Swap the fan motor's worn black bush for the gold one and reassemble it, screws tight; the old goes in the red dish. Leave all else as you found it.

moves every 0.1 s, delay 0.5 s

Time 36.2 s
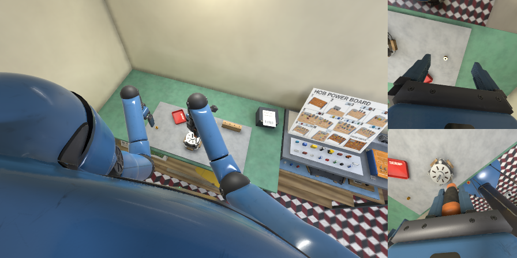C561 R503676345500600500573500432030e532634273 L430690369500600500406500533094e450649294 E525560

R500499498500555500500
R500499498500557500500
R499499499500557499500
R499500499500557499500
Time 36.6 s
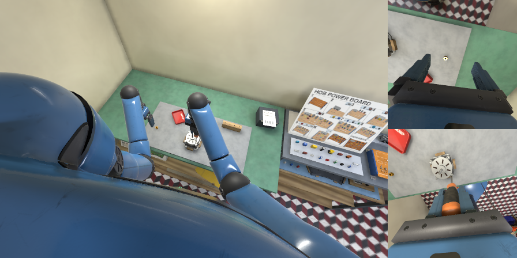C561 R503675345500600500591500459030e532634273 L430690369500600500406500533094e450649293 E525560

R499500499500557500500
R499499499500556500500
R499499500500557500500
R499499500501557500500
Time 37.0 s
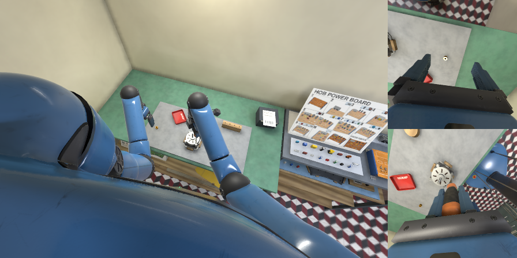C561 R503674345500600500532500405030e533634273 L430690369500600500406500533094e450649294 E525560

R499500500501557500500
R499500500500557500500
R499500501500556500500
R499499501500557500500
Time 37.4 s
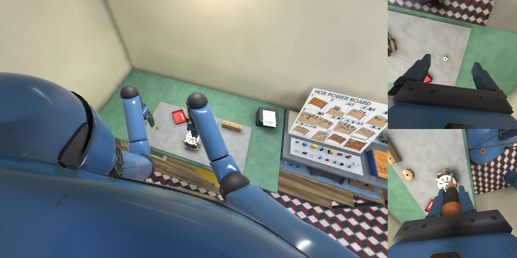C561 R502674344500600500448500415030e532634273 L430690369500600500406500533094e450649294 E525560

R500499501500557500500
R500499501500557500500
R500500501501557500500
R500500501501557500500
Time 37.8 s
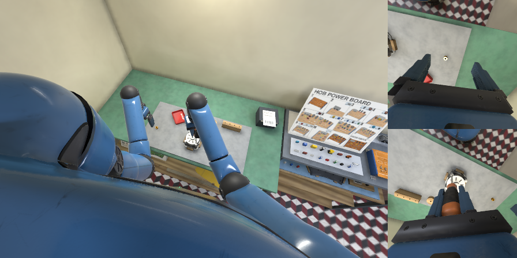C561 R502674345500600500401500485030e532634273 L430690369500600500406500533094e450649294 E525560

R501499500500557500500
R501499500500557500500
R501500501500557500500
R501500500500553500500
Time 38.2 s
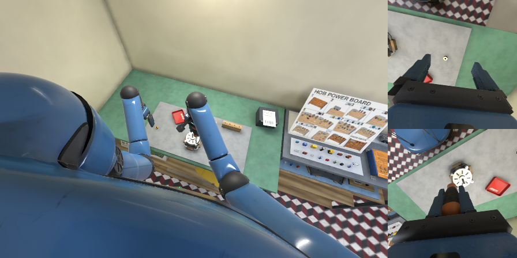C561 R502674345500600500425500566030e532634274 L430690369500600500406500533094e450649294 E525560

R501504500501532500500
R501508500501511500500
R500506499
hold
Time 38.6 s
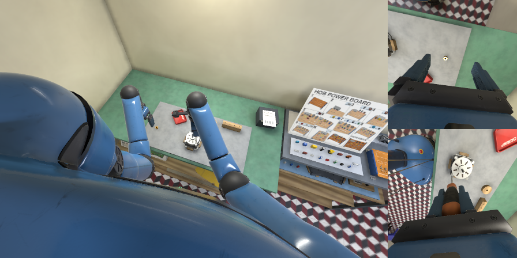C561 R502674345500600500503500600030e532634274 L430690369500600500406500533094e450649294 E525560

hold
hold
R500504500499475500500
R499504500499451500500
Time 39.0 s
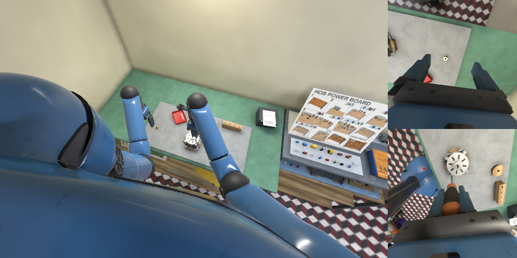C561 R502676346500600500542500591030e532634274 L430690369500600500406500533094e450649294 E525560

R499504499500443500500
R499504499500442500500
R500504499500442500500
R500504499500442500500
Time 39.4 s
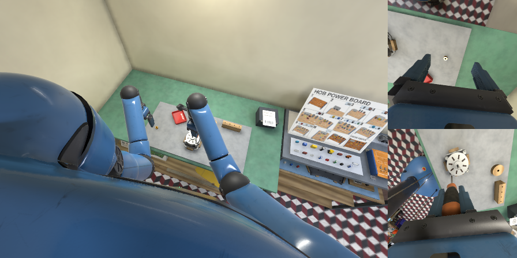C561 R502676346500600501537499593030e532634274 L430690369500600500406500533094e450649294 E525560

R500504499500442500500
R500504499500442500500
R501504499500442500500
R501504499500442500500
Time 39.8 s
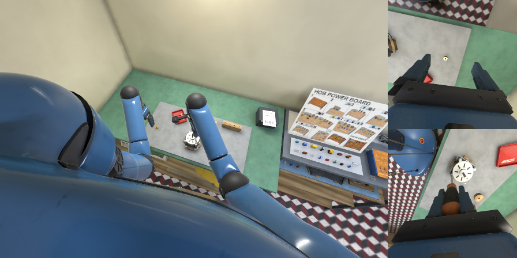C560 R502676346500600500455500589030e532634274 L430690369500600500406500533094e450649294 E525560

R501503499500442500500
R501503499500442500500
R501504500500442500500
R502504500500441500500
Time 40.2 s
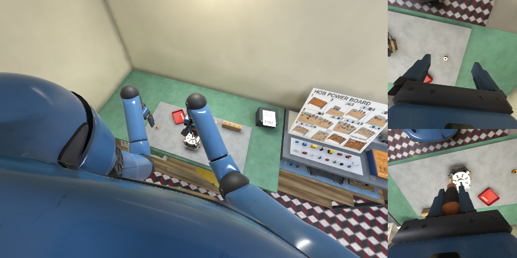C561 R502676345500600500403500523030e532634274 L430690369500600500406500533094e450649294 E525560

R502503500500442500500
R501503500500442500500
R501504501500442500500
R501504501500442501500
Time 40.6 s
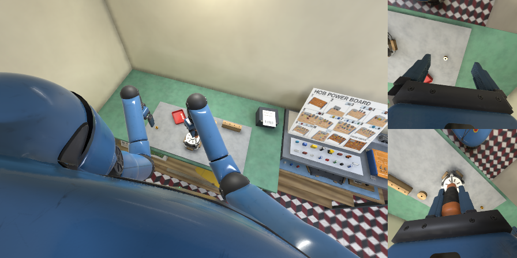C561 R502676345500600500420500440030e532634273 L430690369500600500406500533094e450649294 E525560

R501504501500442501500
R501503501500442501500
R500503501500442500500
R500503501500446500500
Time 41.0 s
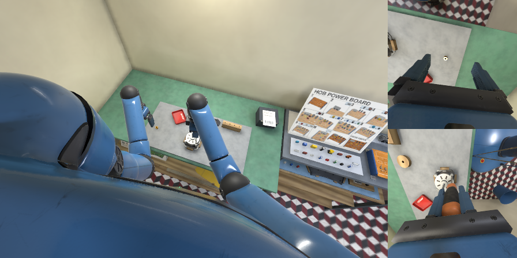C561 R503676345500600499495499400030e532634273 L430690369500600500406500533094e450649294 E525560

R500499500500466501500
R500495500500491501500
R500494499500522500500
R500496499500545500500
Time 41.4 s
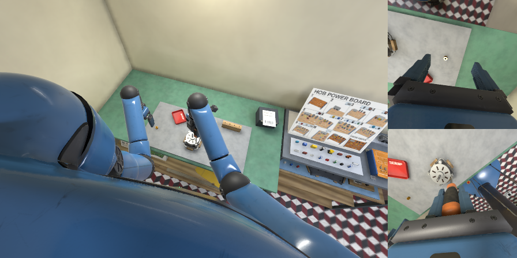C561 R503676345500600499573500432030e532634274 L430690369500600500406500533094e450649294 E525560

R500499498500555500500
R500500498500557500500
R499500499500557500500
R499499500500556499500
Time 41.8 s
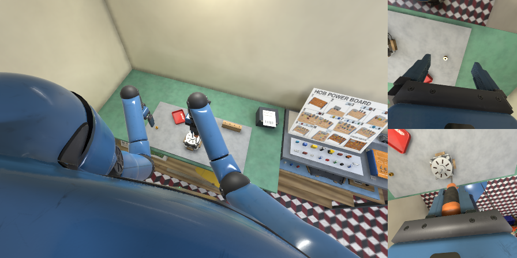C561 R503674345500600500591500459030e532634273 L430690369500600500406500533094e450649294 E525560

R499499499500557499500
R499500499500557500500
R499500500501557500500
R499499500500557500500
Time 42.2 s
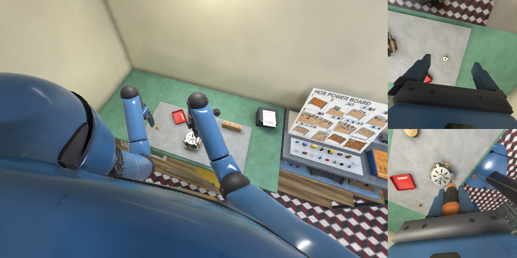C561 R503674345500600500531500405030e533634273 L430690369500600500406500533094e450649294 E525560

R499499500500557500500
R499499500500557500500
R499500501500557500500
R499500501500557500500
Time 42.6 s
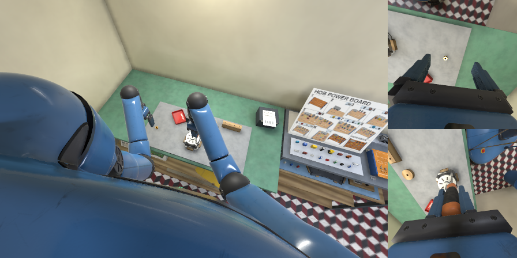C561 R502674344500600500448500415030e532634273 L430690369500600500406500533094e450649294 E525560

R499499501501557500500
R500499501501556500500
R501500501500556500500
R501500501500557500500
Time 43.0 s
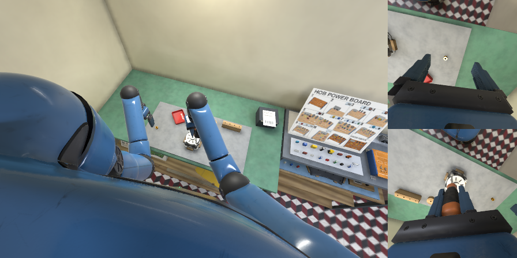C561 R502674345500600500401500485030e532634273 L430690369500600500406500533094e450649294 E525560

R500499501500558500500
R500499500500557500500
R501500500500557500500
R502501500500553499500
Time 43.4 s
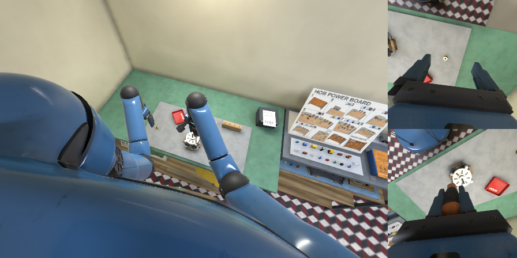C561 R502674345500600500418500557030e532634273 L430690369500600500406500533094e450649294 E525560

R501504500500533499500
R500507500501511500500
R500506499
hold
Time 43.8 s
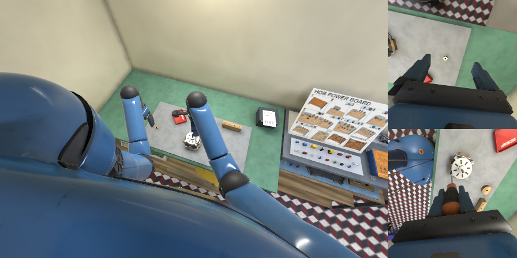C561 R502674345500600500503500600030e532633274 L430690369500600500406500533094e450649294 E525560

hold
hold
R500503500499475500500
R499503500499451500500
